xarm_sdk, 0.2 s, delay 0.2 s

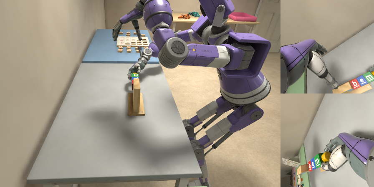R 509 -116 113, -1 100 0, 76 1 -65, 37, tips 15 21 124, 24 73 125, 6 73 125, -10 40 66. L 555 23 382, 0 0 -100, -100 0 0, 96, tips 15 12 123, 21 -106 124, 4 -106 125, -13 -107 122. Base. Camera 566 954 655, -7 -84 -53, -100 6 4
right.set_servo_cartesian([508.6, -116.4, 112.9, -89.9, -49.5, 0.6])
right.set_gripper_position(326)
right.move_thumb(15.2, 21.2, 123.8)
right.move_index(24.0, 73.3, 125.3)
right.move_middle(6.5, 72.7, 124.7)
right.move_ring(-9.8, 40.4, 65.8)
left.set_servo_cartesian([555.2, 23.0, 381.6, -179.9, 0.0, -90.0])
left.set_gripper_position(850)
left.move_thumb(15.0, 12.0, 123.1)
left.move_index(21.1, -105.7, 124.2)
left.move_middle(4.0, -106.2, 125.3)
left.move_ring(-12.5, -106.9, 121.5)
base.move(0.0, 0.0, 0.0)

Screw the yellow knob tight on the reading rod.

right.set_servo_cartesian([508.3, -116.4, 110.5, -87.3, -85.6, -2.3])
right.set_gripper_position(234)
right.move_thumb(15.3, 26.8, 123.8)
right.move_index(24.0, 64.6, 125.3)
right.move_middle(6.5, 71.1, 124.8)
right.move_ring(-9.8, 40.6, 66.1)
left.set_servo_cartesian([555.5, 23.2, 381.3, -179.9, 0.0, -90.0])
base.move(0.0, -0.1, 0.0)
